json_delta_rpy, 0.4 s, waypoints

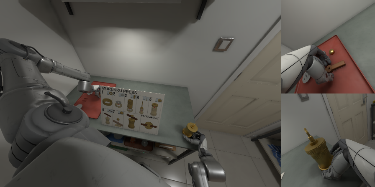R 504 -107 16, 35 77 -53, 91 -42 -1, 37, tips 13 15 134, 16 88 135, 7 48 68, -11 46 60. L 424 686 21, 1 0 -100, -86 -50 0, 34, tips 15 -26 133, 25 -75 135, 7 -77 134, -11 -44 71. Base. Head 32 47. Camera 120 45 683, 58 36 -73, 53 -85 0

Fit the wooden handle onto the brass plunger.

{"right": {"position": {"x": 0.3, "y": 0.6, "z": -2.8}, "rotation": {"roll": -0.4, "pitch": -0.4, "yaw": -0.1}, "grip": 0.21, "thumb": {"thumb_x": -2.0, "thumb_y": 26.1, "thumb_z": -5.0}, "index": {"index_x": 3.4, "index_y": -28.4, "index_z": -5.2}, "middle": {"middle_x": 0.0, "middle_y": -0.2, "middle_z": 0.2}, "ring": {"ring_x": 0.0, "ring_y": -0.1, "ring_z": 0.4}}, "left": {"position": {"x": 0.0, "y": 0.5, "z": 0.0}, "grip": 0.29, "thumb": {"thumb_x": 0.2, "thumb_y": -2.5, "thumb_z": 0.4}, "index": {"index_x": 0.0, "index_y": 3.5, "index_z": 0.1}, "middle": {"middle_x": 0.0, "middle_y": 3.4, "middle_z": 0.4}, "ring": {"ring_x": -1.0, "ring_y": 0.0, "ring_z": 0.5}}, "base": {"forward": 0.1, "left": 0.3, "turn_left": 0.0}}
